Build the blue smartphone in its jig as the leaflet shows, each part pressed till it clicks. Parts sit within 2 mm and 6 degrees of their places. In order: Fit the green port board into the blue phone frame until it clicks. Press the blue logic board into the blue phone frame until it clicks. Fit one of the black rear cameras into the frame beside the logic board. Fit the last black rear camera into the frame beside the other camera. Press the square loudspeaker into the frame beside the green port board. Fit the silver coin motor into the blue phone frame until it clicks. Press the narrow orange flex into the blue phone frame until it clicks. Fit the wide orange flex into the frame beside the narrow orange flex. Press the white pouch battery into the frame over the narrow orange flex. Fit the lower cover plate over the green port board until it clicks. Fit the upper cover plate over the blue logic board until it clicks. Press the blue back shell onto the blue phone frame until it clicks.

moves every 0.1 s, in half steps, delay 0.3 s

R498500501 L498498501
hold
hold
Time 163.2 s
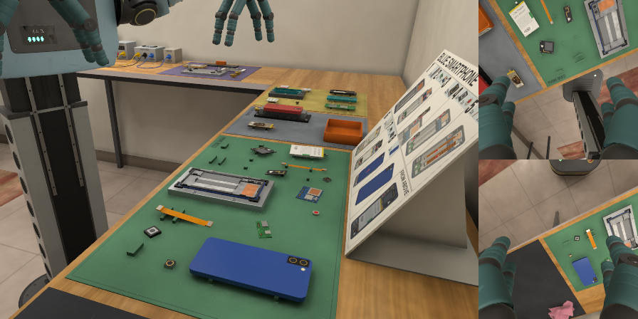C525 R437520369500600500571500570112t519434631i519566631m481566631r481434631e361478363 L504520449500600500429500430112t519566631i519434631m481434631r481566631e493477524

R496498501
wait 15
R498506501 L496506501
R498520501e503520500 L496520501e500518497
R498536501e503538500 L498536501e500536497
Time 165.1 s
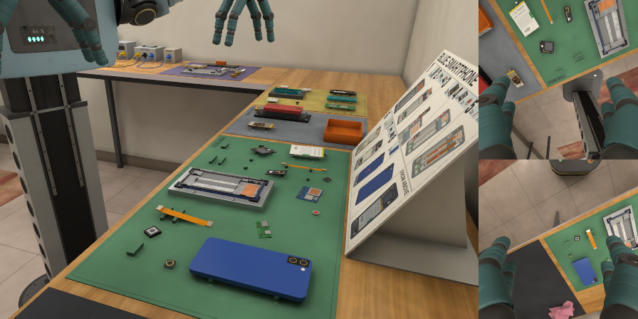C525 R437520369500600500571500570112t519434631i519566631m481566631r481434631e361478363 L504520449500600500429500430112t519566631i519434631m481434631r481566631e493477524

R497548500e503550500 L498546501e500550497
R497546500e503550500 L498544501e500550497
R498534501e503538500 L497534500e500538497
hold
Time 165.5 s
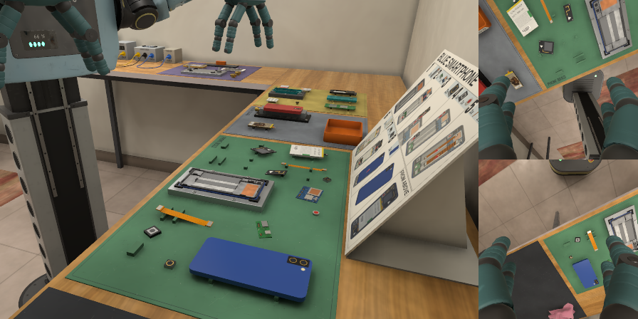C525 R437525369500600500571500570112t519434631i519566631m481566631r481434631e361481363 L504524449500600500429500430112t519566631i519434631m481434631r481566631e493480524

hold
L497500502
hold
R497500500
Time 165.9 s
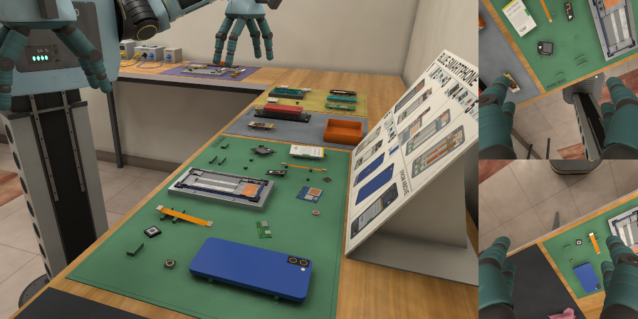C525 R437530369500600500571500570112t519434631i519566631m481566631r481434631e361488363 L504530449500600500429500430112t519566631i519434631m481434631r481566631e493487524

hold
B502499502
B508495512
B517489527
B527484542
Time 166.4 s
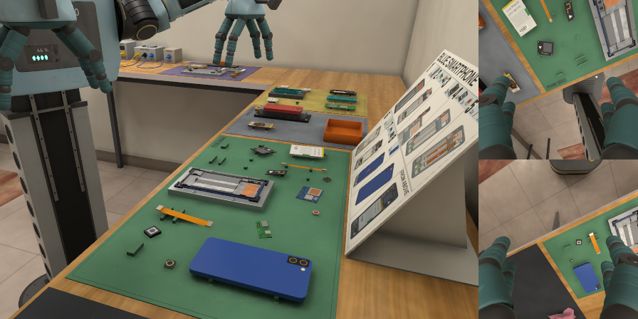C525 R437530369500600500571500570112t519434631i519566631m481566631r481434631e361488363 L504530449500600500429500430112t519566631i519434631m481434631r481566631e493487524

B536479553
B543476563
B547474569
B548473570
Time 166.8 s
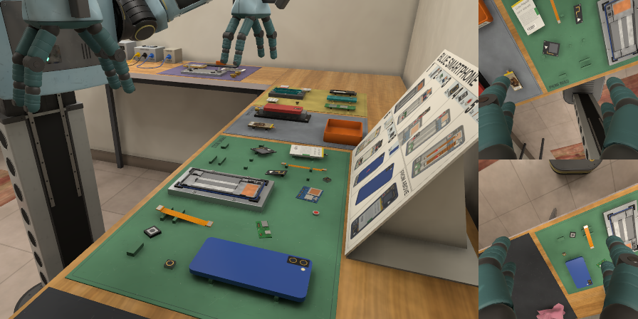C525 R449530366500600500564500577112t519434631i519566631m481566631r481434631e372488354 L509530452500600500436500423112t519566631i519434631m481434631r481566631e491487524

B546474568
B542477562
B535480553
B527484541
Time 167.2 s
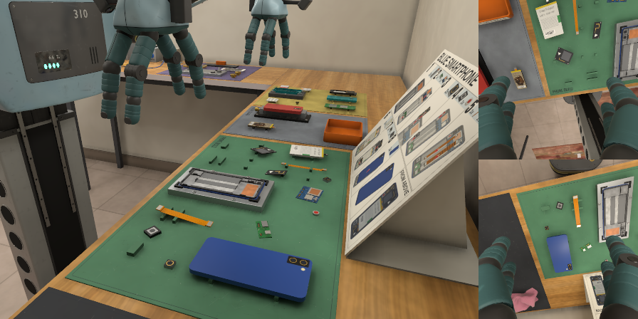C525 R478530360500600500547500588112t519434631i519566631m481566631r481434631e404488334 L519530456500600500453500412112t519566631i519434631m481434631r481566631e487487525

B517490526
B507496511
hold
hold
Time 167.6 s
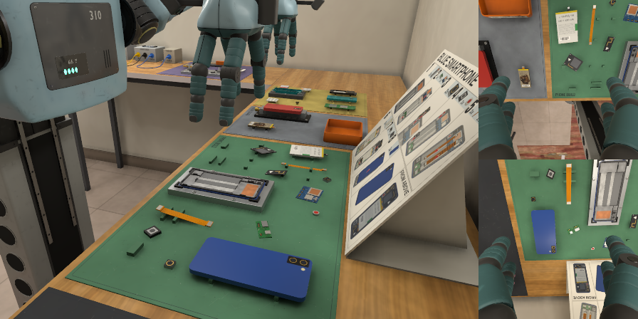C525 R500530360500600500533500594112t519434631i519566631m481566631r481434631e432488323 L526530462500600500466500406112t519566631i519434631m481434631r481566631e483487525

hold
hold
hold
hold
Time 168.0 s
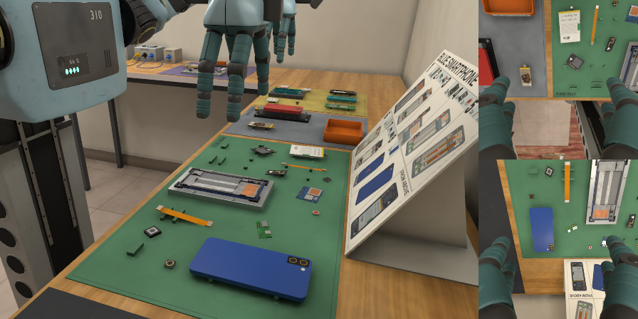C525 R500530361500600500533500595112t519434631i519566631m481566631r481434631e435488322 L525529463500600500467500406112t519566631i519434631m481434631r481566631e482487525

hold
hold
hold
hold
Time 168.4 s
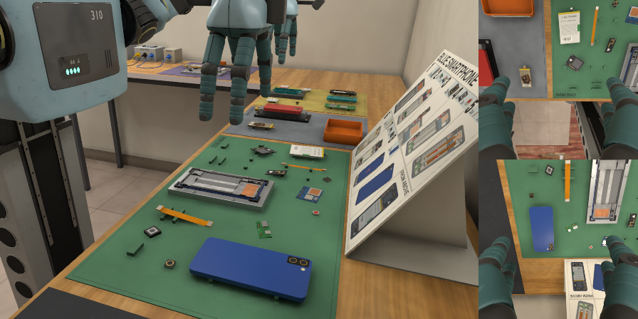C525 R501530361500600500533500595112t519434631i519566631m481566631r481434631e436488322 L526530463500600500467500406112t519566631i519434631m481434631r481566631e482487525

R504510505500478500500t500506500i500494500m500494500r500506500 L499502486500506500500t500494500i500506500m500506500r500494500
R509522508500456500500t500512500i500488500m500488500r500512500 L497506470500514500500t500488500i500512500m500512500r500488500
R515544514500428500500t500512500 L499514446500520500500t500488500i500512500m500512500r500488500
R522566516500412500500t500511500i500489500m500489500r500511500 L501524424500526500500t500489500i500511500m500511500r500489500
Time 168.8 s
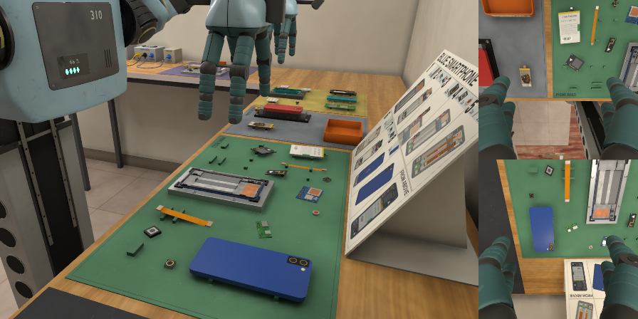C525 R501530361500600500532500595112t519434631i519566631m481566631r481434631e436488322 L526530463500600500467500406112t519566631i519434631m481434631r481566631e482487525

R526590521500402500500t500511500i500489500m500489500r500511500 L502538403499528498500t500489500i500511500m500511500r500489500
R528606524502398499500t500511495i500489498m500489498r500511498 L503552390499530498500t500489495i500511497m500511497r500489497
R527616522502398499500t500511490i500489493m500489493r500511493 L501562384499530498500t500489489i500511492m500511492r500489492e543498408
R524618522502398499500t500516482i500488486m500488486r500512486 L501568384499530498500t500485484i500514486m500514486r500486486
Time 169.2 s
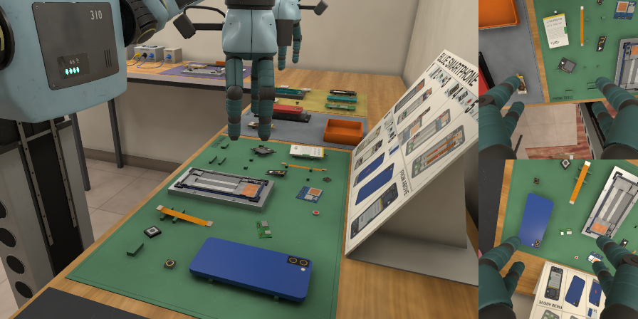C525 R504539364499600500488500599087t519449631i519552632m481552632r481448631e439492323 L526533453499600500455500411087t519551631i519448631m481448631r481552631e486486519

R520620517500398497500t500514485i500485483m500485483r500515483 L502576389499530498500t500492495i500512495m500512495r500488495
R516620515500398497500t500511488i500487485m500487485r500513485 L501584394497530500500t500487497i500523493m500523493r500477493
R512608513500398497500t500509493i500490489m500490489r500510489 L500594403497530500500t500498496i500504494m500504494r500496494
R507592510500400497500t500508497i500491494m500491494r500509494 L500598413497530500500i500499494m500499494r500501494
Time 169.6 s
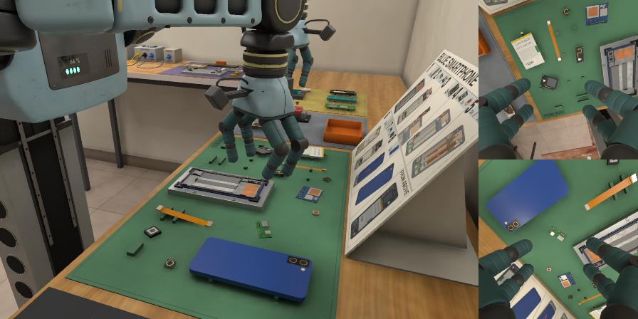C525 R509560368499600500431499572055t519467618i519538623m481538623r481462623e445501325 L527544432500600501439501420055t519534619i519463623m481463623r481537623e494485503

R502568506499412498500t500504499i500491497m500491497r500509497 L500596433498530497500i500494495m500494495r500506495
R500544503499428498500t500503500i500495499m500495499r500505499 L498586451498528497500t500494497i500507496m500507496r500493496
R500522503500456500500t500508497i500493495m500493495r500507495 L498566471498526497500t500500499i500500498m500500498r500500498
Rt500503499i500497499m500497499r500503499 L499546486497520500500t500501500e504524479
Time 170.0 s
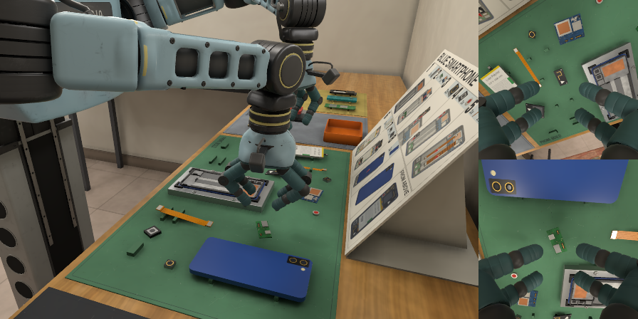C525 R512579370499600500402499518030t519478609i519524610m481524610r481476610e448511328 L528561415499600501426500433043t519530615i519471617m481471617r481529617e500492487

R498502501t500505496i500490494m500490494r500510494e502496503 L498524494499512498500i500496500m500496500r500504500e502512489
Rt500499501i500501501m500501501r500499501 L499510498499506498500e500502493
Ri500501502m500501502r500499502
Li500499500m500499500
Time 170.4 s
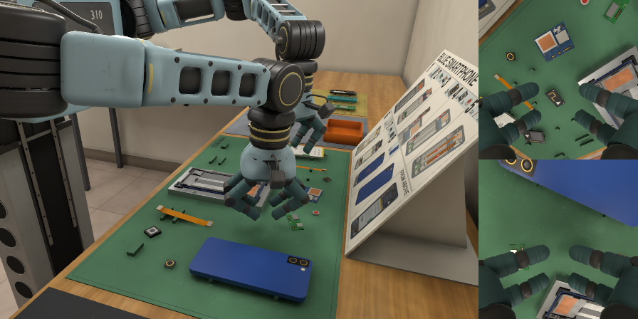C525 R512583370499600500400499492018t519484608i519518608m481518608r481482608e449514329 L528573410500600500417500445042t519530614i519471614m481471614r481529614e501499480

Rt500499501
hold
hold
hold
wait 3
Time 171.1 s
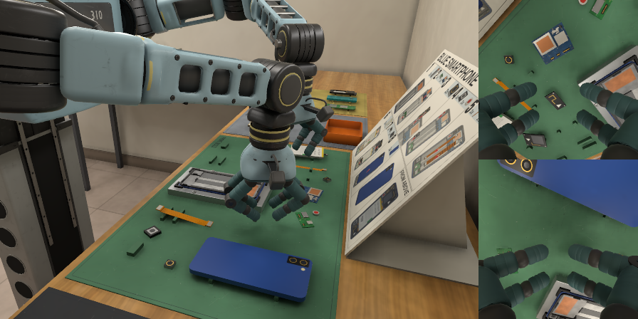C525 R512583370499600500400499492019t519483609i519518609m481518609r481482609e449513329 L528573409500600500416500446044t519530614i519470614m481470614r481530614e501498479

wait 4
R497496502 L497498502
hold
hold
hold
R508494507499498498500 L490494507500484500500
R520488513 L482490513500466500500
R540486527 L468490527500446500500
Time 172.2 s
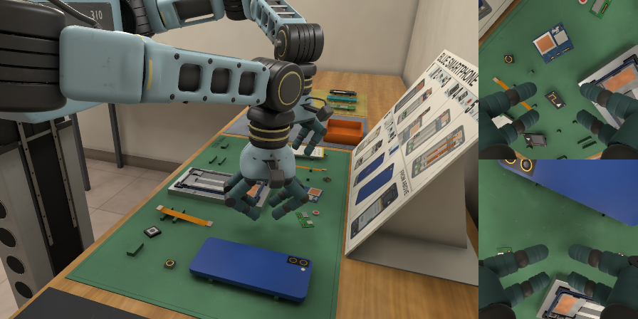C525 R512583370499600500400499492019t519483609i519518609m481518609r481482609e449513329 L528573410500600500416500446044t519530614i519470614m481470614r481530614e501498479

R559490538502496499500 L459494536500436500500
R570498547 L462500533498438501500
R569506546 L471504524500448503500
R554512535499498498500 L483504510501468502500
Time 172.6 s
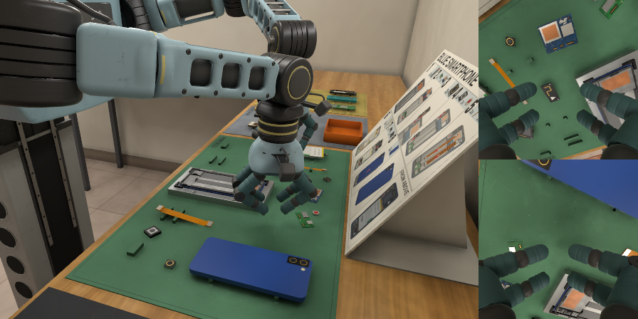C525 R517581373500600500400500491019t519483609i519518609m481518609r481482609e452513332 L524572412501600500430500429044t519530614i519470614m481470614r481530614e501497482

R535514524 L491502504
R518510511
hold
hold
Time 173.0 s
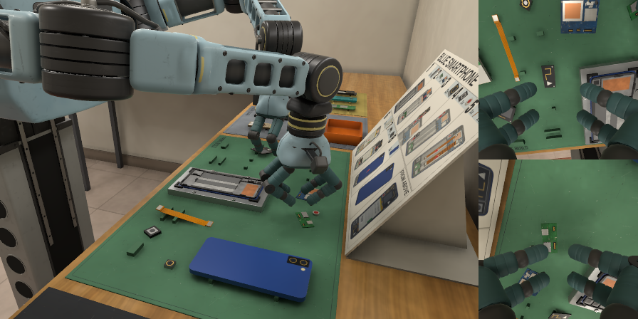C525 R527582380499600500401499490019t519483609i519518609m481518609r481482609e459515346 L520573416500600500452500412044t519530614i519470614m481470614r481530614e500494487

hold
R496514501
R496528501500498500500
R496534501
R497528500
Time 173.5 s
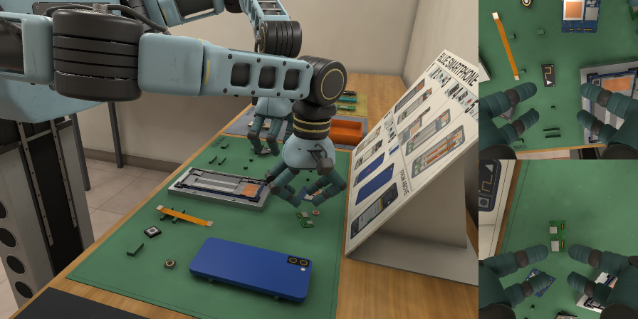C525 R530584381500600500401500489019t519483609i519518609m481518609r481482609e461516350 L519573416500600500454500411044t519530614i519470614m481470614r481530614e500494487

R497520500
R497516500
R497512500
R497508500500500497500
